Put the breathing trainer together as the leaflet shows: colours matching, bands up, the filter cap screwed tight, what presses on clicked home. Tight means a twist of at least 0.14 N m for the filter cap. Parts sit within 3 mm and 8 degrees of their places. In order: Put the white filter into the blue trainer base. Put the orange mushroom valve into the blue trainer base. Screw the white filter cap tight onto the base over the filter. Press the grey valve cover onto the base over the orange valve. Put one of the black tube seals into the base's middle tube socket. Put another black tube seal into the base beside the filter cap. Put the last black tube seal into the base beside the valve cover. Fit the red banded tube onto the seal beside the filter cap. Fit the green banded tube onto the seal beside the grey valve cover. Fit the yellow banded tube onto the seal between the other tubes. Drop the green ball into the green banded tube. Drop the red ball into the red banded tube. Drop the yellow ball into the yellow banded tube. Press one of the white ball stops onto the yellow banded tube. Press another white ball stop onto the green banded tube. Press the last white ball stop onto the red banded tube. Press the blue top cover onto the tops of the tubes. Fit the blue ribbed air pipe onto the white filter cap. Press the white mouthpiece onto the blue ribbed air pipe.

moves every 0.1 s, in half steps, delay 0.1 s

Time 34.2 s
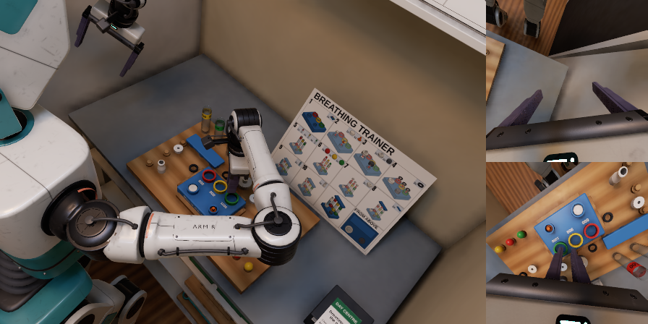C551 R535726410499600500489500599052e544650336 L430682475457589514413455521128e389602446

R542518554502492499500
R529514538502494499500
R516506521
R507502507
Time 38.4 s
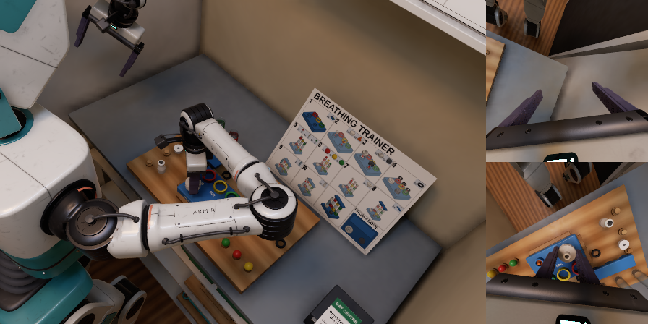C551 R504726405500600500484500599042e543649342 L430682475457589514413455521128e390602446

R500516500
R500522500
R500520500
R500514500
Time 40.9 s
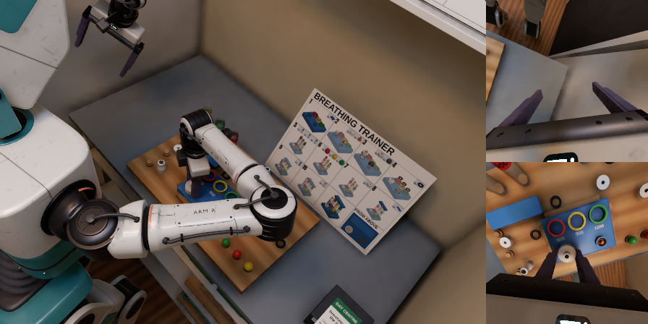C551 R504731405501600500511500401042e543650342 L430682475457589514413455521128e389602446

R497502499501592502500
R497502499501572502500
R497502499501540502500
hold
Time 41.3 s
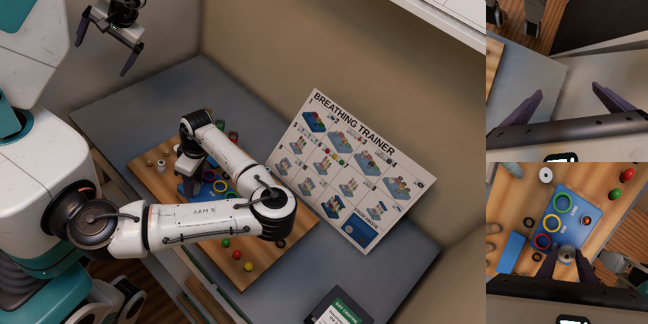C551 R504731405501600500450501413042e543651342 L430682475457589514413455521128e389602446

R498502501501502502500
hold
R498502501500500500511
hold
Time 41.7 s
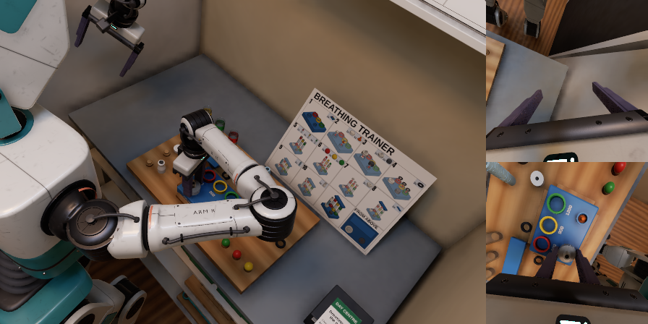C551 R504731405501600500449500414042e543651342 L430682475457589514413455521128e389602446

hold
hold
hold
hold
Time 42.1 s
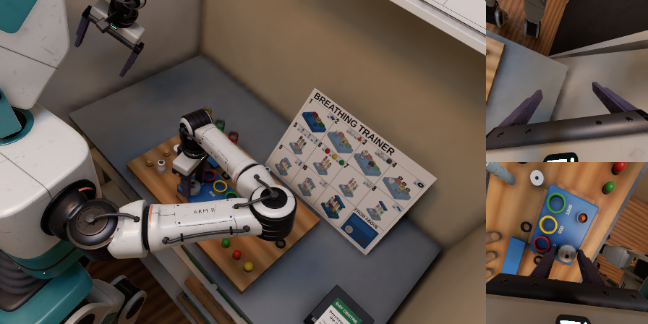C551 R504731405500600500449500414053e543651342 L430682475457589514413455521128e389602446

R500500500500496500500
R500500500500472500500
R500500500500444500500e500494500
R500500500500418500500
R500498500500400500500
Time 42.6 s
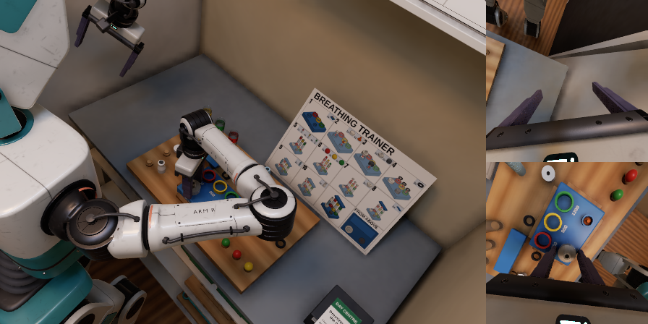C551 R504731405500600500486500401053e543650342 L430682475457589514413455521128e390602446

R500500500500392500500
R500500500500392500500e501498497
R500500500500392500500
R500500500500390500500
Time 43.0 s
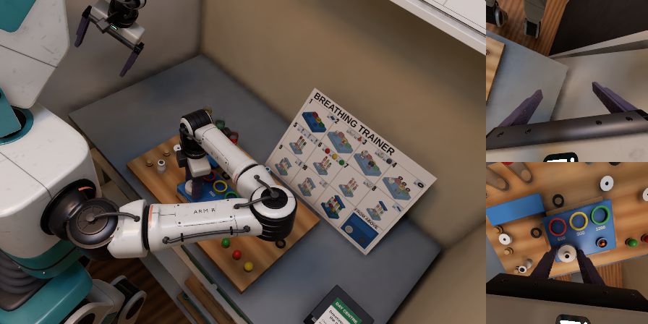C551 R504731405500600500562500422053e543650342 L430682475457589514413455521128e390602446

R500500500500390500500e500500500
R500500500500390500500
R500500500500390500500
R500500500500392500500e501498497
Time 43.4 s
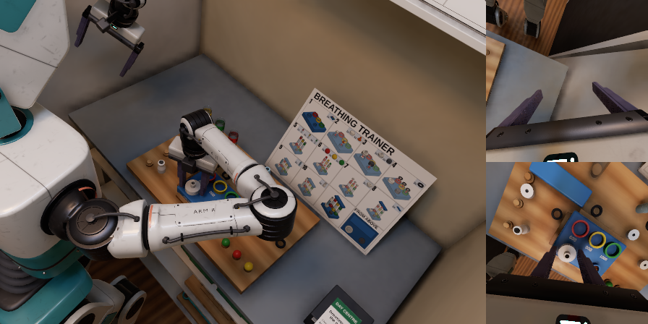C551 R504731405500600500599500484053e543651342 L430682475457589514413455521128e390602446

R500500500500392500500
R500500500500390500500
R500500500500390500500e500498500
R500500500500392500500
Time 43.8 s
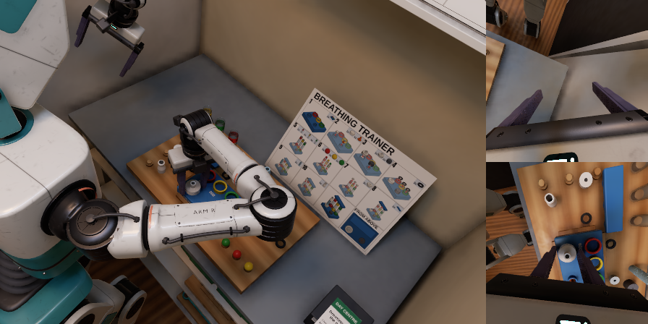C551 R504731405500600500579500562053e543651342 L430682475457589514413455521128e389602446

R500500500500392500500
R500500500500390500500
R500500500500390500500e498496504
R500500500500392500500
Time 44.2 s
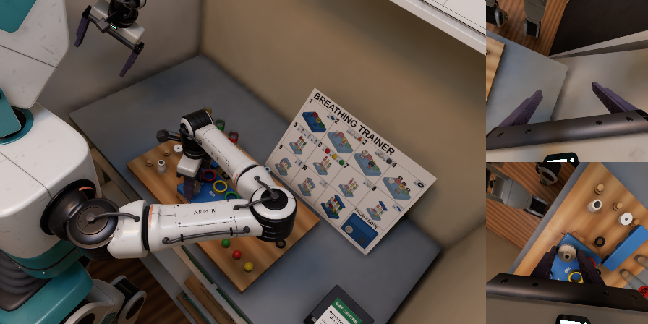C551 R504731405500600500497500600053e543651342 L430682475457589514413455521128e390602446

R500500500500392500500
R500500500499390498500
R500500500499390498500e499496506
R500500500500390500500
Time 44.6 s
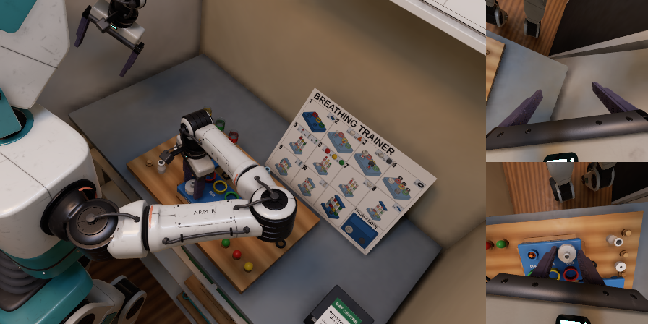C551 R504731405500600500432500573053e543651342 L430682475457589514413455521128e390602446

R500500500500392500500
R500500500500394500500
R500500500500408500500e500496500
R500500500500430500500
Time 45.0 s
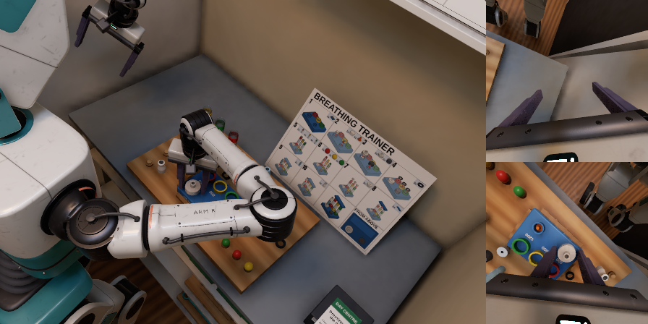C551 R504731405500600500400500502053e543651342 L430682475457589514413455521128e390602446

R500500500500462500500
R500500500500488500500
hold
R500500500500500500480
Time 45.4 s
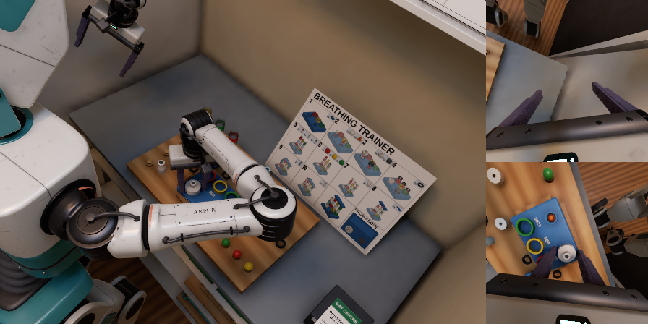C551 R504731405500600500403500477053e543651342 L430682475457589514413455521128e390602446

hold
hold
hold
hold
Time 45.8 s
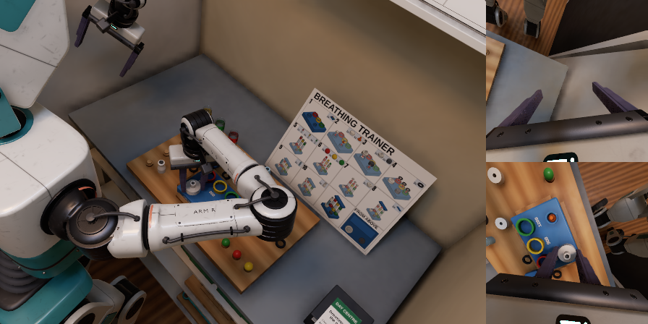C551 R504731405500600500403500477043e543651342 L430682475457589514413455521128e390602446

R499504498
R499506498
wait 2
R499506498500528500500
R499506498500558500500
R499506498500584500500
R499506498500602500500e498496504
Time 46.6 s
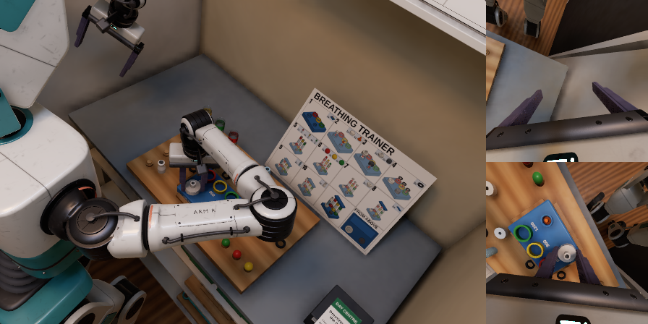C551 R504731405500600500401500515043e543651342 L430682475457589514413455521128e390602446

R499506498500610500500
R499506498500610500500
R499506498500610500500
R499504498498610501500
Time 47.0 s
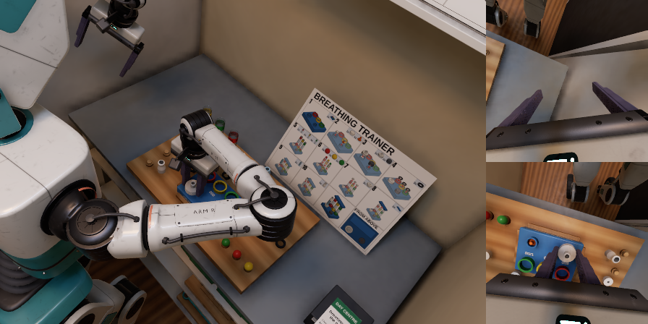C551 R504731405500600501436500576043e543651342 L430682475457589514413455521128e390602446

R499504498498612501500e499496503
R499504498500612500500
R499504498500610500500
R499504498501610502500
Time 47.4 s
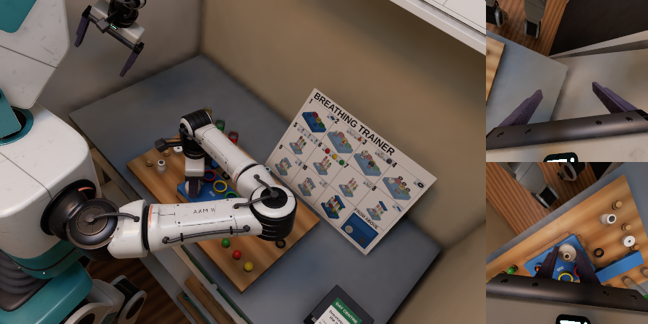C551 R504731405501600500513500599043e543651342 L430682475457589514413455521128e390602446

R499504498501610502500e498500501
R499504498501610502500
R500504500500612500500
R500504500500612500500
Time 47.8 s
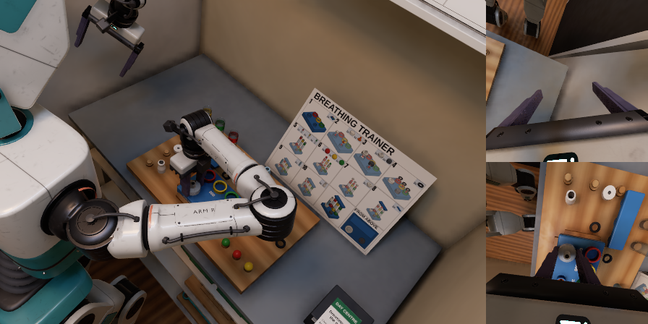C551 R504731405500600500582499557043e543651342 L430682475457589514413455521128e390602446

R500504500501610502500e498496501
R500502500501610502500
R500502500500612500500
R500502500500610500500
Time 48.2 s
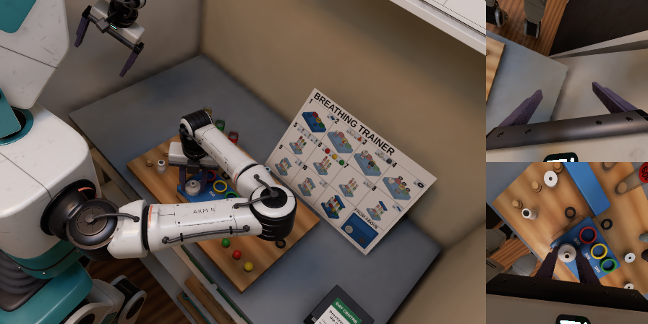C551 R504732405501600500595500467043e543651342 L430682475457589514413455521128e389602446

R500502500501610502500
R500502500501610502500e501498494
R500502500501610502500
R500502500501610502500
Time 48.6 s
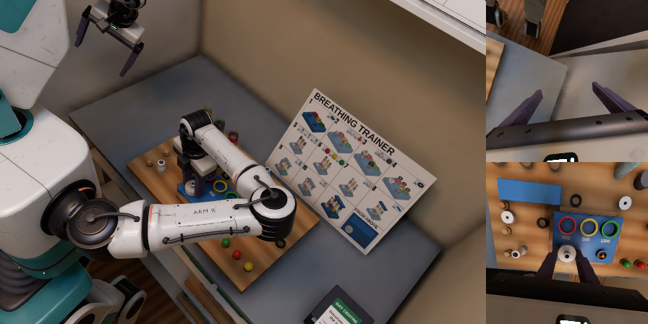C551 R504732405500600500540500408043e543651342 L430682475457589514413455521128e389603446

R500502500501608502500
R500502500500606500500e502498496
R500502500500592500500
R500500500502570499500
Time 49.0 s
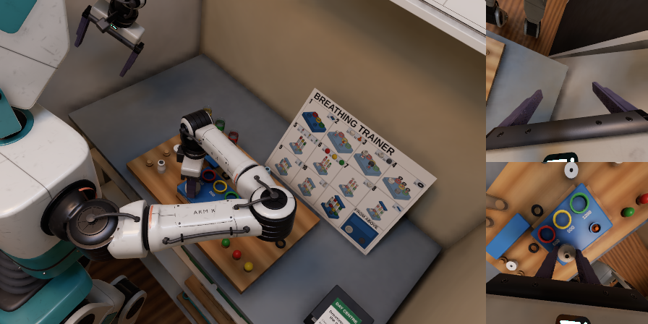C551 R504732405500600500471500404043e543651342 L430682475457589514413455521128e390602446

R500500500502540499500
hold
hold
hold
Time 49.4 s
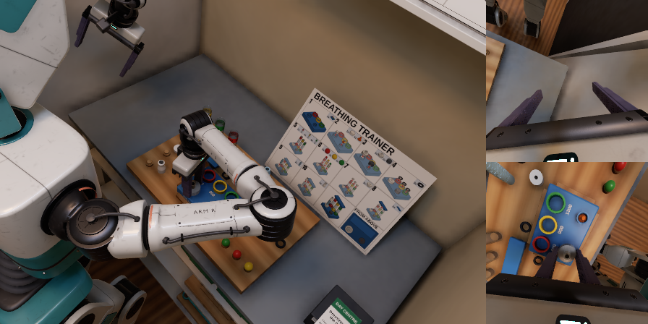C551 R504732405500600500448500414043e543651342 L430682475457589514413455521128e390602446

R500500500500500500511
hold
hold
hold
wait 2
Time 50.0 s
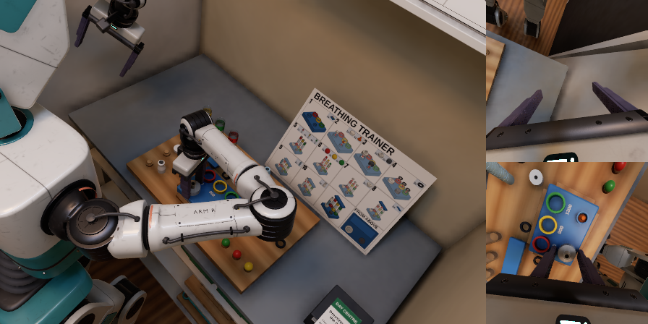C551 R504732405500600500448500414054e543651342 L430682475457589514413455521128e390602446

R500500500500484500500
R500500500500458500500
R500500500500430500500e500498500
R500500500500408500500
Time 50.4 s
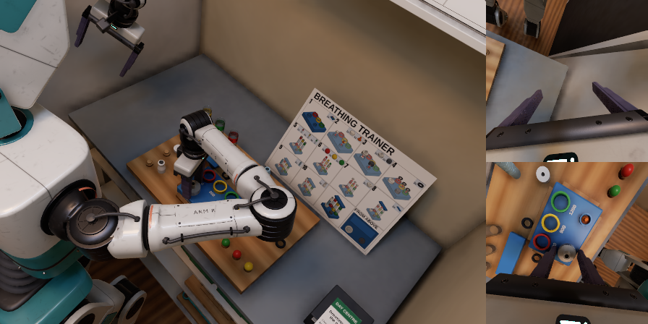C551 R504732405500600500468500405054e543651342 L430682475457589514413455521128e390602446

R500502500500396500500
R500502500500390500500e501498497
R500500500500390500500
R500498500500390500500
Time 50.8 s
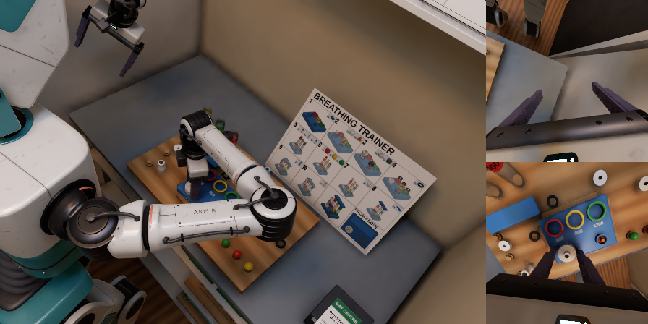C551 R504732405500600500545500411054e543651342 L430682475457589514413455521128e389603446

R500500500500390500500e500498500
R500500500500390500500
R500500500500390500500
R500500500500390500500e500498500
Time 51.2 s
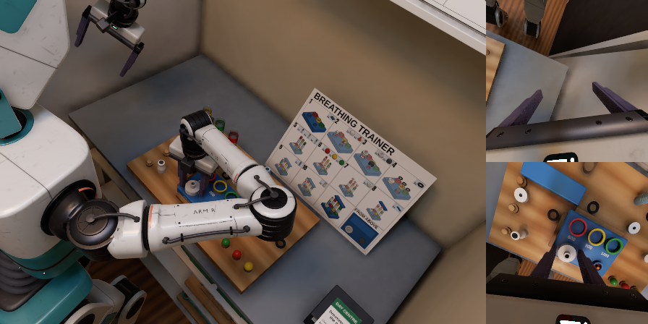C551 R504732405500600500599500484054e543651342 L430682475457589514413455521128e389602446

R500500500500390500500
R500500500500390500500
R500500500500392500500
R500500500500392500500e501494497
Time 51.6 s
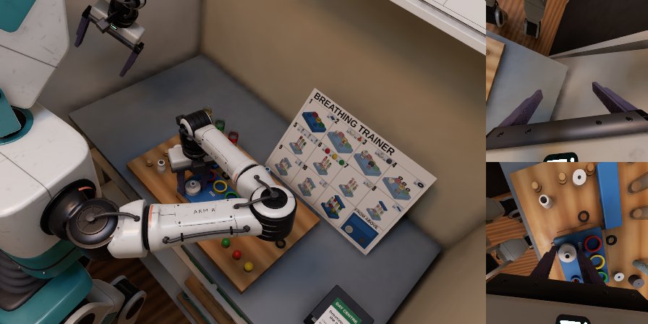C551 R504732405500600500584500554054e543652342 L430682475457589514413455521128e390602446

R500500500500400500500
R500500500500418500500
R500500500500446500500
R500500500500476500500
